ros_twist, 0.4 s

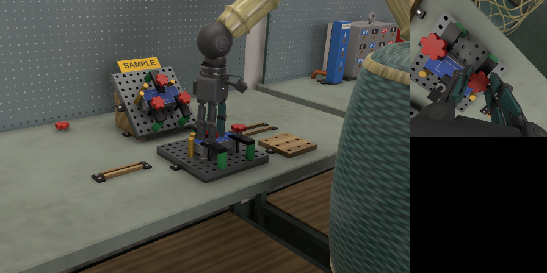R 521 131 108, 0 0 -100, -40 92 0, 39. Base. Camera -258 804 489, 71 -60 -36, -63 -77 3

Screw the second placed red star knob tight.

twist: {linear: {x: -0.003, y: 0.001, z: 0.002}, angular: {x: -0.02, y: -0.01, z: -2.09}}
gripper: {position: 0.001}
cmd_vel: {linear: {x: 0.000, y: 0.000}, angular: {z: 0.000}}
